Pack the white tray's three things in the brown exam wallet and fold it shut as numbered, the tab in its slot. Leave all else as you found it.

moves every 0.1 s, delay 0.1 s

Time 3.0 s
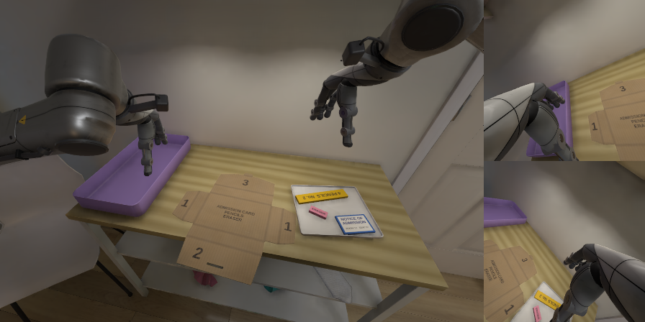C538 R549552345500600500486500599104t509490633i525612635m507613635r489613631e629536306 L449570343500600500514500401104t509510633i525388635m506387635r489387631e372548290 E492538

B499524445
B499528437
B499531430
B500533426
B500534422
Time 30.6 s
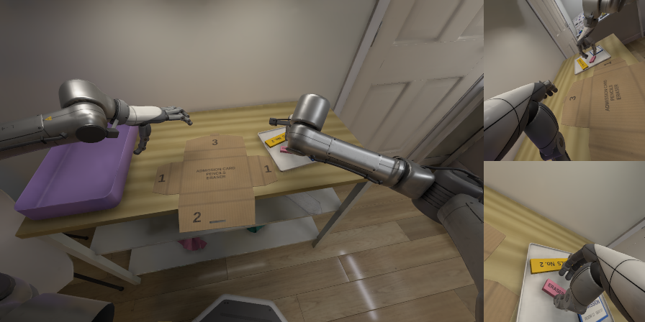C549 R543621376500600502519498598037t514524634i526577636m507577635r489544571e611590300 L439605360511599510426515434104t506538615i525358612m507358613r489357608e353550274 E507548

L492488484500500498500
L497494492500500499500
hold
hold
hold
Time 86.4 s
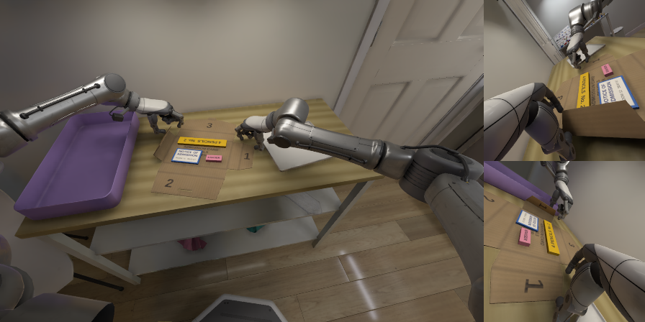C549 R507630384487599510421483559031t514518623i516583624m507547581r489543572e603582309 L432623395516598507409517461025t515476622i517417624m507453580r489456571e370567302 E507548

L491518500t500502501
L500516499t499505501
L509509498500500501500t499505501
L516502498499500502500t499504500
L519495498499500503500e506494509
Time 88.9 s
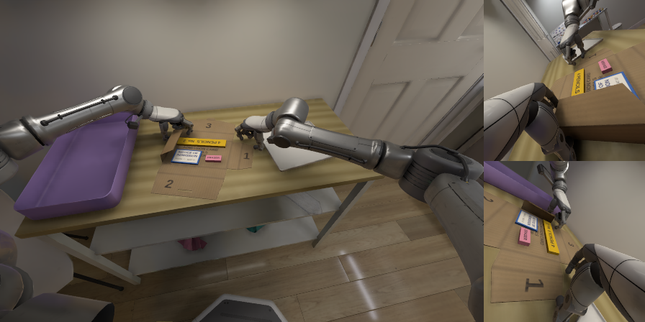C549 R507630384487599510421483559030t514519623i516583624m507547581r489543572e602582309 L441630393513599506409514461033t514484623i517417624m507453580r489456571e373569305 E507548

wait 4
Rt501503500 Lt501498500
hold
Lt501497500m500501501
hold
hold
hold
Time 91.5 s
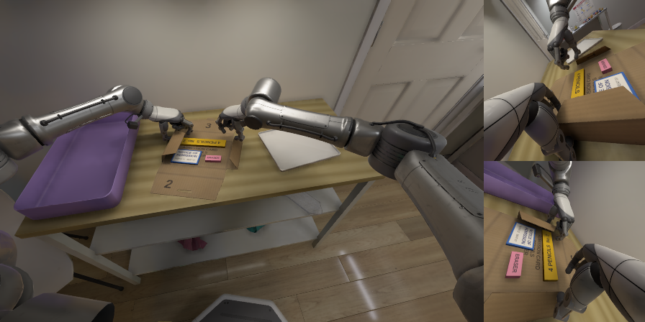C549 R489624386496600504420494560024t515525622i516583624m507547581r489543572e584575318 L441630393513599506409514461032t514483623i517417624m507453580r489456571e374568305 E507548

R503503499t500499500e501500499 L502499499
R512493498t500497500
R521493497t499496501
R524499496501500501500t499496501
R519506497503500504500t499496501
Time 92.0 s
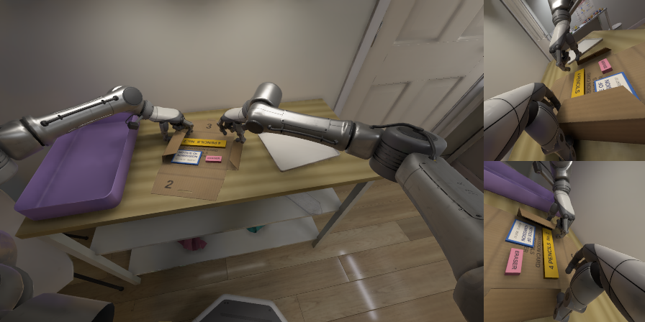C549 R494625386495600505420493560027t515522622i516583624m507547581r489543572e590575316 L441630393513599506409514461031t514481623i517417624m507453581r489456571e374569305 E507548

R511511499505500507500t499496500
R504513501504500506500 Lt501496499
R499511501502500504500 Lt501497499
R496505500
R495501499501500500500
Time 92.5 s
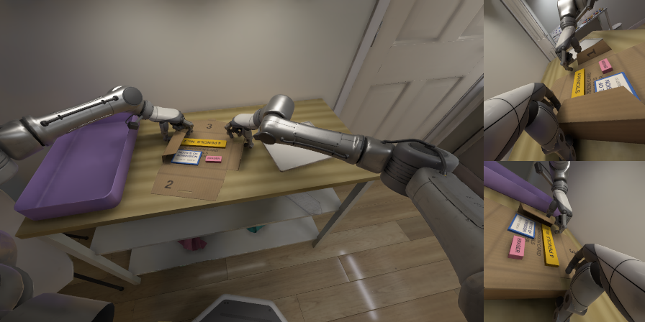C549 R497630387486599510421483559032t514517622i516583624m507547581r489543572e593582313 L441630393513599506409514461030t514481623i517417624m507453580r489456571e373569305 E507548

R494501499t500501501
R494500499t500502501
R496497499t501503501 Lt501498500m501501500
R497494499t501505501
R497490499
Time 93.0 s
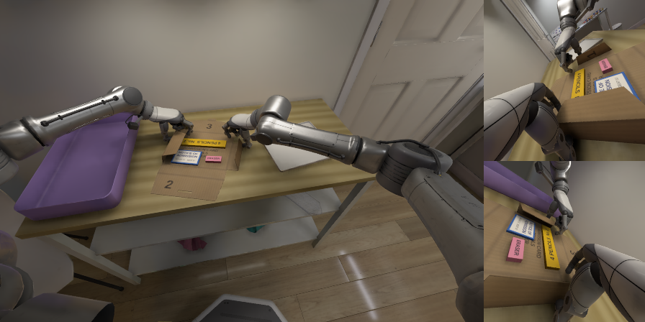C549 R495629387487599510421483559035t514514623i516583624m507547581r489543572e592582313 L441630393513599505409514461030t514481623i517417624m507453580r489456571e373569305 E507548

R496487499t501507500
R494485499t501508499 Lt501498500
R492485499t502509499
R490486499 Lm499500499
R492489500t502509498
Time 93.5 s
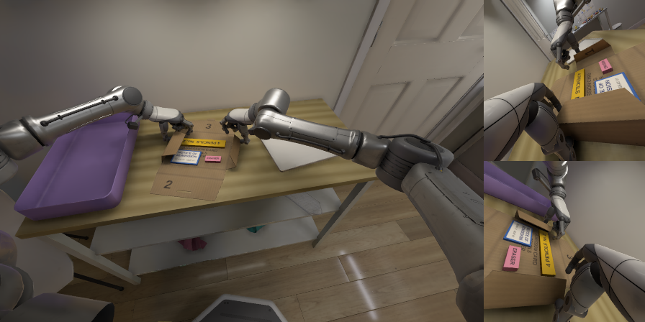C549 R492623387487599511421483559034t514515624i516583624m507547581r489543572e590579315 L440630393513599506409514461032t514483623i517417624m507453580r489456571e373569305 E507548

R502495499 Lm499500500
R514501499t501507499
R519509498
R518516498 Lt501497500
R510519498t500497500
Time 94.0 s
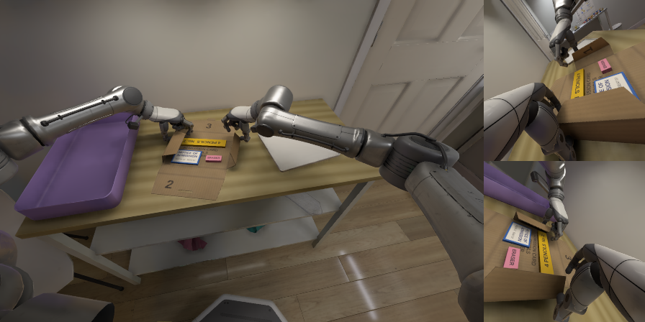C549 R496624387487599511421483559025t515524622i516583624m507547581r489543572e594580313 L441630393513599506409514461031t514482623i517417624m506453580r489456571e373569305 E507548

R502516499t499495501 Lm501499500
R493509500t499495501
R487502500499500499500e486498506
R485498501498500498500t500498500e483492509
R485496501498500497500
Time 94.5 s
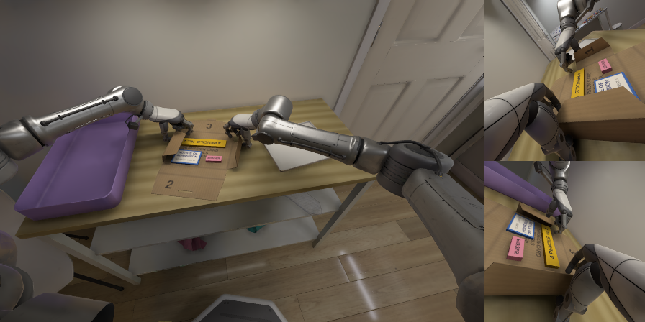C549 R493630388488599509421485559031t514518623i516583624m507547581r489543572e590581314 L441630393513599506409514461031t514481623i517417624m507452580r489456571e373569305 E507548

R486492501t500499500
R487489500499500499500 Lm499501501
R485488500t500501500
R483491501 Lm500501500
R482496501t501504500
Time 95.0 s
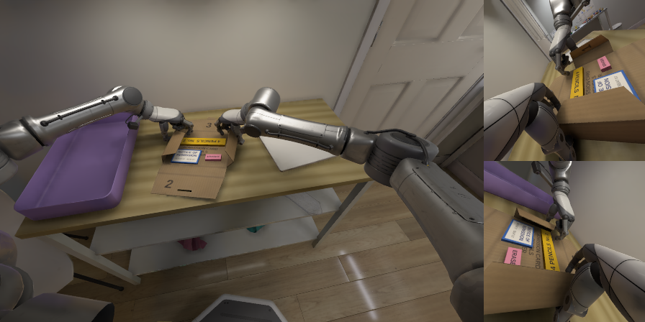C549 R487626388490599507420488559035t513514623i516583624m507547581r489543572e582578318 L441630393513599506409514461031t514482623i517417624m506453581r489456571e373569305 E507548

R482500501t501506499 Lm500500499
R484503500t501508499
R487503500t502511499
R493502499t502511499 Lt501495499
R498502499t502510499
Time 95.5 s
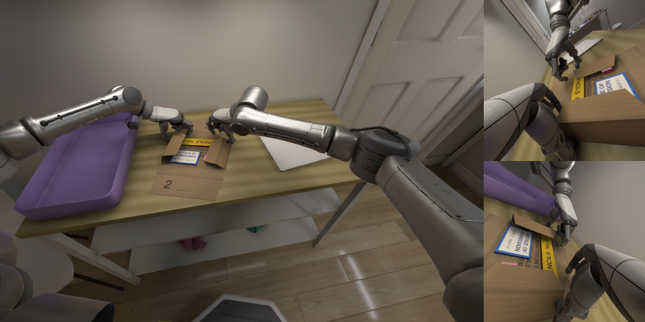C549 R479627389490599507420488559034t514515623i516583624m507547581r489543572e576578319 L441630393513599506409514461033t514484623i517417624m506453580r489456571e374569305 E507548

hold
Lt501494499
Rt501508500
Lt501493499
hold
Rt501508500 Lt502492499
Rt501508501
Lt502491499
hold
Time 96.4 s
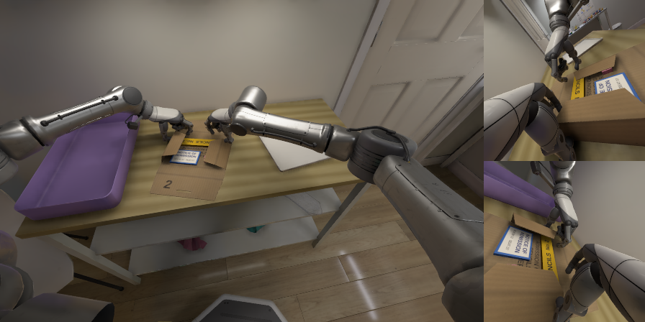C549 R479626389491599507420489559031t514517623i516583624m507547581r489543572e575578319 L440630394513599506409514461032t514483623i517417624m506453580r489456571e374569305 E507548

R499502499t501508500 Lt501495500i500502499
R498502498501501500500 Li500503499
R497502497 Lt501488499i501511498m500500497r500500497
R497502497500501501500 Lt502479496i503517495
R499501497t502509500 Lt502478495i503516495m500500496r500500497
R507497497 L501499499t501497499i499491502m500500503r500500502
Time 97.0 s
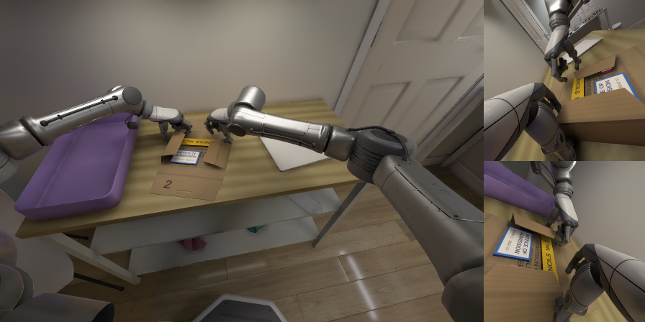C549 R478626389491599507421489560031t514518623i516583624m507547581r489543572e575578319 L440630393512599506409514461021t515480623i519434619m506452577r489456569e374569305 E507548

R517492496 L500499499m500500503
R527485495501501502500t501504499 L498499499t500501499m500501505
R530479493502501502500t500499499 L495498500
R522471487t499494500e526487497 L491495505m500500501
R512465479500502501500t499493500e521485498 L489492511m500500499
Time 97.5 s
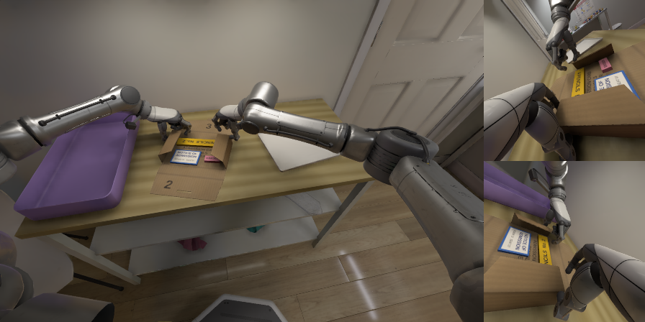C549 R489619387489599509422486561024t515525623i516583624m507547581r489543572e588575317 L438630394513599506409514461027t515479622i517419624m506453581r489456571e373568305 E507548

R501471466500505501500t499494500e516495496 L492491520499498501500
R494483453500508501500 L498490528499494503500
R486495448500510500500 L506491531498491504500
R479502448501512500500 L513491529498490505500
R473506450501513501500 L519492524497488506500
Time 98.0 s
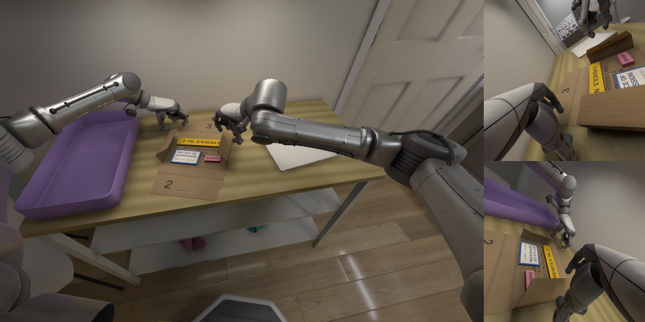C549 R486609366489599512431484570031t514518623i516583624m507547581r489543572e591580314 L436626407509600503412510453027t515479622i517419624m506453580r489456571e382567314 E507548

R471508451500513501500 L524493519496485507500
R471509451500513500500 L528494515496484507500
R471509452500513500500e459520500 L530494513496484507500
R473512459500511500500 L530495512496484507500
R476515467500510500500 L530497512496484506500
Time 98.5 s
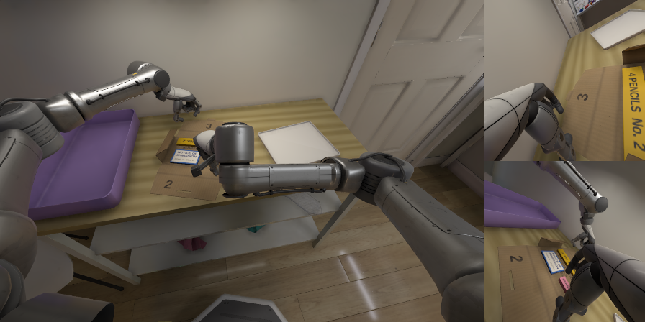C549 R470615339491598515451482586031t514518623i516583624m507547581r489543572e573593313 L450623417496600494430493429027t515479622i517419624m506453580r489456571e395563324 E507548

R479519475500508499500 L529500511496484505500e534495520
R481522482500506499500 L527503510496485505500e534498516
R485520488500505500500 L523505508497488504500e532502514
R489515491500504500500 L518506505498491503500
R495508495 L510503502499495501500
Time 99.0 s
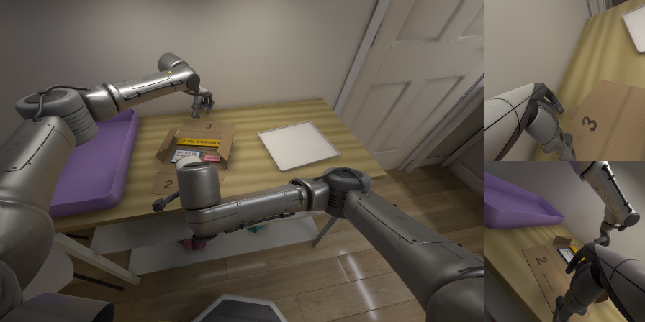C549 R461624331493598516461483590031t514518623i516583624m507547581r489543572e559601309 L462625422492599485449483416027t515479622i517419624m506453580r489456571e410562332 E507548

R499502498 L503500499500498500500
hold
hold
L501499499
hold
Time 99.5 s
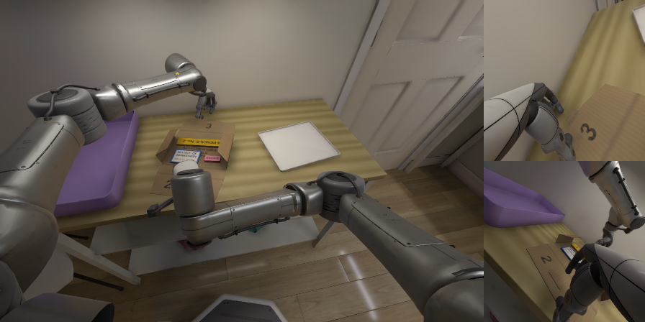C549 R460626330494599516462483591031t514518623i516583624m507547581r489543572e559602309 L463625422492598485452483414027t515479622i517419624m506453580r489456571e411562332 E507548

hold
hold
R501504499 L501503498
R502508499 L502508497
R503510499 L502510497
R502508500 L502509497
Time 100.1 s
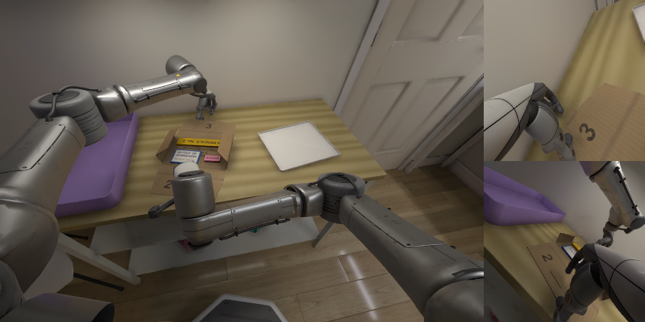C549 R461628330494599516462483591031t514518623i516583624m507547581r489543572e560603308 L464628422492598485452483414027t515479622i517419624m506453580r489456571e411564332 E507548

R501505503498500499500 L501505496
R501503505494500498500 L501501495
R501504505490500496500t500500501e497493504 L500500494
R501505503489500495500e495492505 L500500494501500500500
R501504502493500497500 L499501494504500498500i500501500
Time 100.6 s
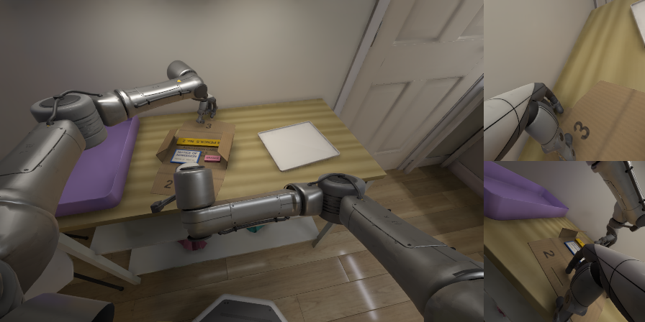C549 R461631332498600505461494592032t514517622i516583624m507547581r489543572e558601310 L464630421492599485452483414028t515479622i517417624m506453580r489456571e409565331 E507548

R502503500497500499500t500501502 L499503493508500496500i500502500
Ri500501502 L499503493511500494500i500503500
L499503493512500493500i500505499
L500502493511500493500i501506499
Rt500502500 L500499493509500494500i501508499
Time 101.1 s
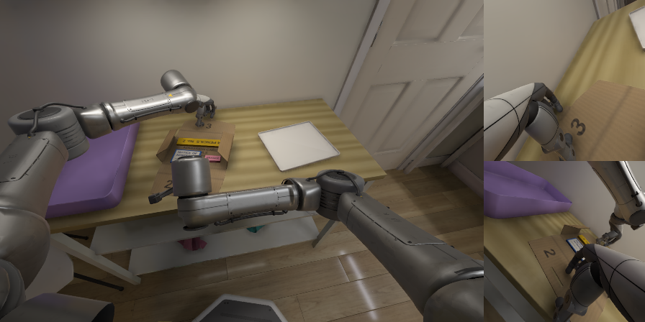C549 R461631332499600501462499592032t514517624i517583624m507547581r489543572e558601310 L463631419501600503452503412030t515479621i516413624m506453580r489456571e397571324 E507548

Ri499502502 L501499493506501496500t500497500i502510499m500500499
L501498494503501498500t500490499i502517497m500500497r500500497
L502498494t501484497i504525493m500500496
L502497494t500485496i504527492r500500497
Ri499503502 L501496496495501503500t498510502i501506498m500500503r500500503
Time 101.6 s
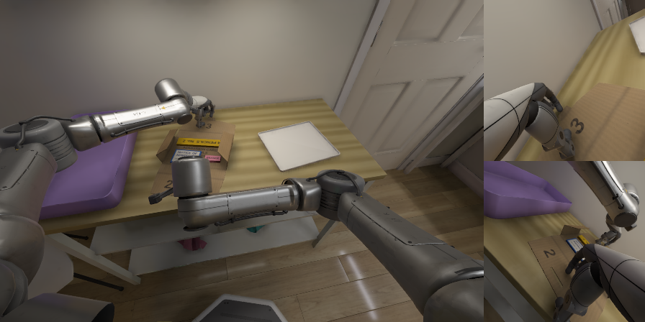C549 R461631332499600502461498592032t514517624i516583624m507547581r489543572e558601310 L463629418506599511452513413015t517467620i516417624m506453577r489456568e393573321 E507548

Rt500502499 L501494501490500506500
L503488508489500507500i498487503m500500503r500500503
L504492512489500506500
L503496515490500505500
L503501515492500505500
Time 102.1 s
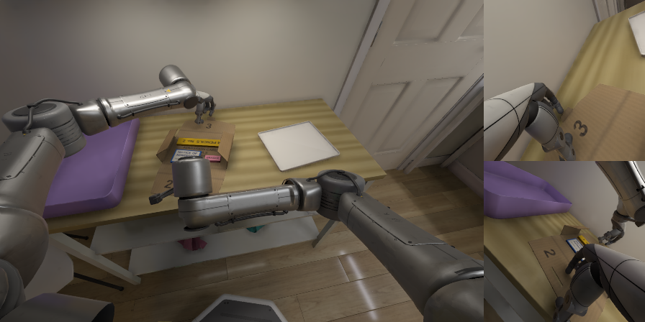C549 R461631332499600502461498592032t514517623i516583624m507547581r489543572e558601310 L464626421497600494452493413027t515479622i517419623m506453580r489456572e405565330 E507548

Rt500503499i499503502 L503506509494500505500
L502509502496500503500e518499506
Ri499504502 L499507495503500499500
L498504489509500496500
L497502486511500494500
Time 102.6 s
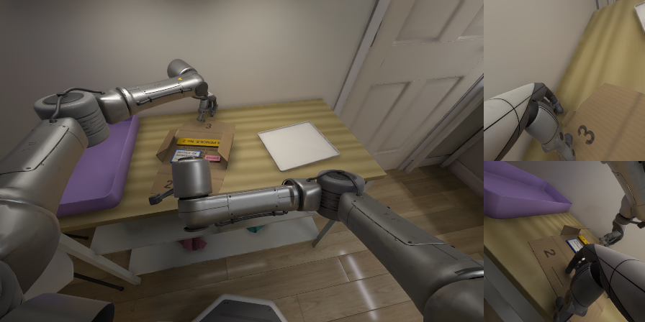C549 R461631332499600502461498592032t514517623i516583624m507547581r489543572e558601310 L464630422495600492452490413027t515479622i517419623m506453580r489456572e406566330 E507548

L498501487511500494500
Rt500501500 L499502489510500494500
Rt500499501 L500501489508500495500
Rt500498501 L500501489504501497500i500503501
Ri499505502 L500501491i500503500
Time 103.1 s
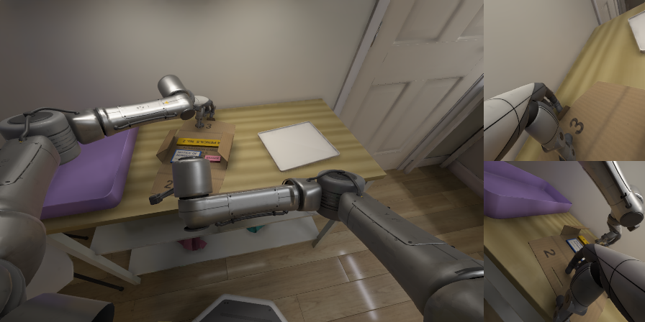C549 R461631332499600502461498592029t515520623i517583624m507547581r489543572e558601310 L463630417503600507452508413028t515479622i516417623m506453580r489456572e394571322 E507548

L500503493498500501500i501504500
Rt500498500 L500504494496500502500t500502500
Rt500497500 L501505496i501505499
L501504497t500503500i501506499
L500503498499500501500
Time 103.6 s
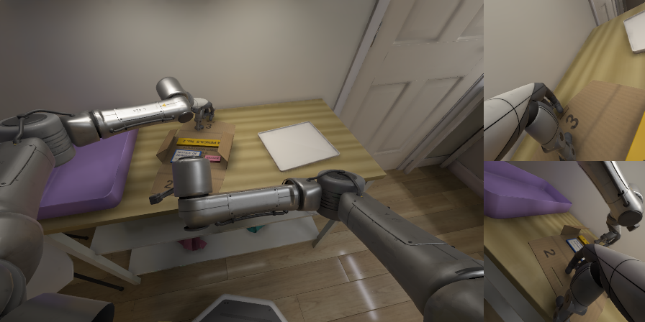C549 R461631332499600502461498592031t514517623i517583624m507547581r489543572e558601310 L463631415503600504451505413026t515478621i517419623m506453580r489456572e394570323 E507548

Rt500501500i498506501 L500503498t499503501
Lt499503501
hold
hold
Ri498505502 Lt499503501
Lt499503502
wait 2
Li500500501
L500502499t499504502
Ri499505503 L500496499i500499501
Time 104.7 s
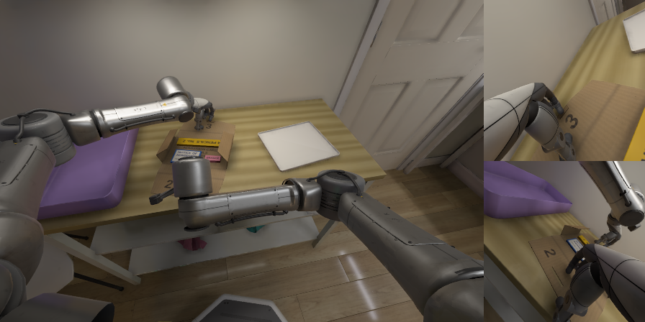C549 R461631332499600502461498592032t514517623i516584624m507547581r489543572e558601310 L463631415502600504451504413026t515479622i517421624m506453580r489456572e394570323 E507548

L499489500499500501500
R502502499502501500500i499506503 L494486505495502503500t500501500i500499500
R502500497504500501500 L490487510491504506500t501498498i500499499
R502498497505500502500 L488491513488506508500
R501496496506500503500 L489495512487506509500
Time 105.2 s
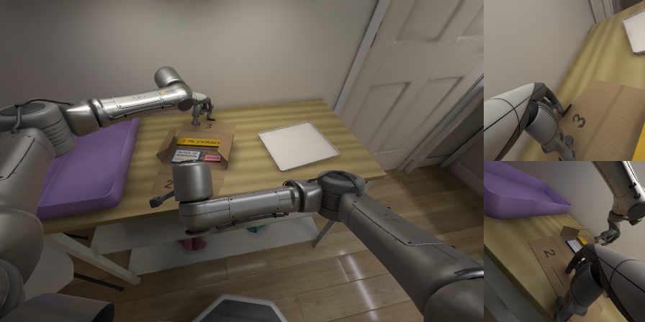C549 R461630332498600506461493592033t514518623i515587627m507547581r489543572e559602309 L460626417496600494448493415028t514481623i517420623m506453580r489456572e400562327 E507548

R500495495507500503500i500497498 L491500508490505507500e532489517
R500495496507500502500i501495498 L493505504494503504500
R501500497 L495508500
R501504498501500501500 L499511498
R501504501 L500507496
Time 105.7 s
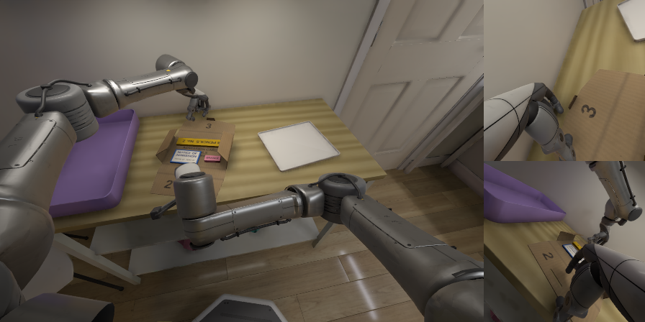C549 R461629330494599516462483591031t514518623i516584625m507547581r489543572e560603308 L455628420487597481444478420028t515480622i517419623m506453580r489456572e408561331 E507548

R501501503 L501502495
R502501504t500500501 L500500493
R502501505 L500500493
hold
hold
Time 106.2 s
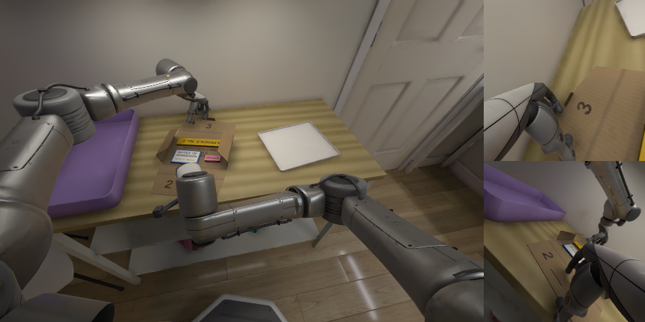C549 R461630332493599515462483591034t514516623i516584625m507547581r489543572e561603308 L455629418487598482444478420029t515480622i516416623m506453580r489456572e406561330 E507548

R502501502501500500500 Li500503500
Rt500503501 Li500504500
R502501501t500504501
R502499499t501505501 L501501498i500505500
R501495498 L501501499
R501490499t501505500 Li501505500
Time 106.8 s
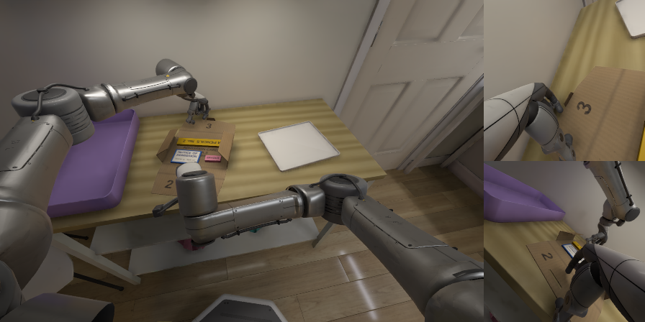C549 R461628332493599516462483591033t514517624i516584625m507547581r489543572e560603308 L455629419488598482444478420028t515480622i516419623m506453580r489456572e406561330 E507548

R501486500e499491506
R501483502
R501480504
R501478506t501505499
R502476509
